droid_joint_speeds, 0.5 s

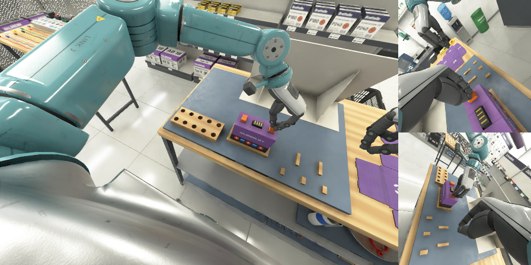R joints 85 67 -61 119 97 -71 -3, 443 -227 209, 0 0 -100, 58 82 0, 0, tips 15 42 124, 17 54 125, 7 44 68. L joints 109 16 -105 86 120 -45 -32, 481 -48 137, 1 0 -100, 0 100 0, 0, tips 15 -43 124, 24 -51 125, 6 -51 125. Torso joints 293. Base. Camera 136 34 477, 50 27 -82, 47 -88 0

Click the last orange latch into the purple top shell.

[0.00, 0.00, 0.00, -0.01, 0.00, 0.00, -0.01, 1.00, 0.000, 0.000, 0.000, 0.000, 0.000, 0.000, 0.000, 0.000, 0.000, -0.04, -0.02, -0.01, -0.02, -0.03, 0.02, -0.01, 1.00, 0.000, -0.003, -0.001, -0.002, 0.002, 0.000, 0.001, 0.002, 0.000, 0.000, 0.000, 0.000, 0.000]
